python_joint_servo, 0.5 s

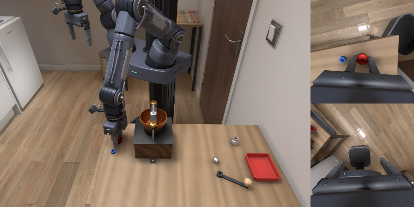R joints -4 17 33 106 -26 73 47, 367 -87 1129, 0 0 -100, 0 -100 0, 110. L joints -7 58 -29 87 8 35 97, 523 269 834, 0 0 -100, -93 -36 0, 34. Torso joints 584. Base. Camera 924 778 1500, -63 -49 -61, -61 79 0
right.servo_j([-0.064, 0.299, 0.568, 1.853, -0.460, 1.283, 0.817])
right.gripper.move(0.110)
left.servo_j([-0.131, 1.020, -0.498, 1.523, 0.132, 0.607, 1.692])
left.gripper.move(0.034)
torso.move(0.584)
base.move(0.000, 0.000, 0.000)

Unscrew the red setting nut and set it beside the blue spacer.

right.servo_j([-0.064, 0.300, 0.568, 1.852, -0.461, 1.283, 0.817])
left.servo_j([-0.131, 1.020, -0.498, 1.524, 0.134, 0.604, 1.694])
left.gripper.move(0.047)
